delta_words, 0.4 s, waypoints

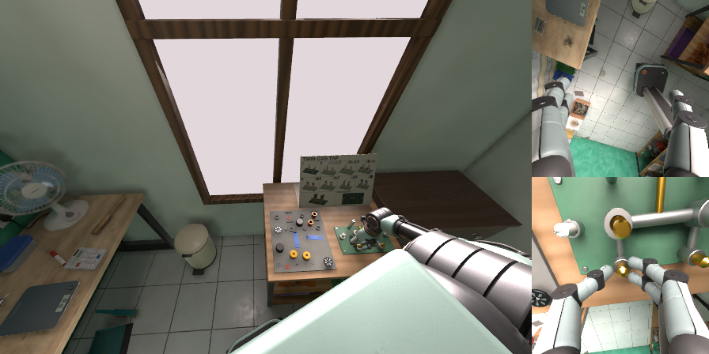R 435 809 342, 6 100 0, 100 -6 0, 20, tips 0 -19 146, 12 18 147, -12 18 146. L -554 341 26, 0 100 1, 90 -1 43, 126, tips 0 75 145, 12 -74 147, -12 -74 147. Base. Head -26 46. Camera 862, 0 72 70, 100 0 0

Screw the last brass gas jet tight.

R right 0 tipaway 0 close 9t500505500i500494500m500496500 L right 0 tipaway 0 B500500500
